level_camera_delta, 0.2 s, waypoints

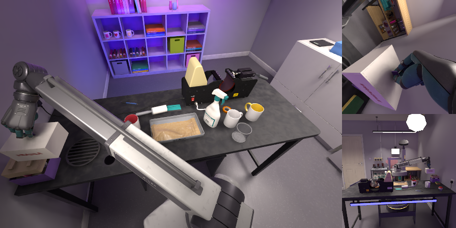R -548 460 313, -49 87 -8, 20 2 -98, 0, tips 15 40 122, 23 56 121, 5 55 122, -8 28 64, -17 31 56. Base. Camera 757, 0 74 67, 100 0 0

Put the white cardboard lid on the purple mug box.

R472510478497486499500t501515494i499492498m500493496r500500499l500500501 B500500500
